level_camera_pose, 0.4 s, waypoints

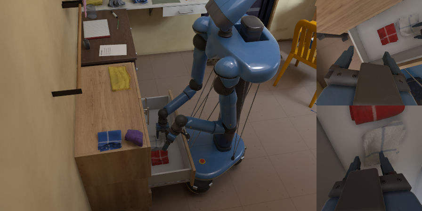R 43 1762 1433, -2 99 -13, -99 -4 -15, 58. L 71 1512 1163, -34 94 -7, 39 20 90, 90. Base. Camera 2124, 1 71 71, 100 -1 0
R511941608498599487401496485058 L518878541466594493539520590090 B500500500

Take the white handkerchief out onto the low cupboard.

R512941603497600499402497482058
